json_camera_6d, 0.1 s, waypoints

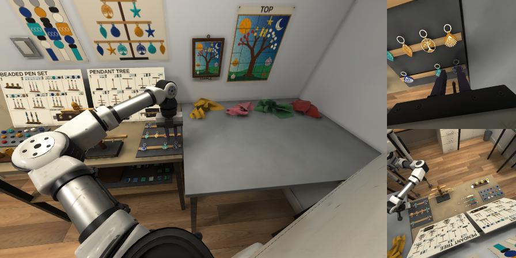R -101 41 606, 1 86 51, 100 -6 7, 24. Base. Camera 482, 0 -75 -66
{"arm": {"position": [-0.101, 0.041, 0.606], "rotation": [-0.087, -0.504, 0.859, 0.996, -0.057, 0.068], "gripper": 0.024}, "base": [0.000, 0.000, 0.000]}

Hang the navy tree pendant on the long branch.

{"arm": {"position": [-0.088, 0.039, 0.614], "rotation": [-0.086, -0.410, 0.908, 0.996, -0.054, 0.069], "gripper": 0.024}, "base": [0.000, 0.000, 0.000]}
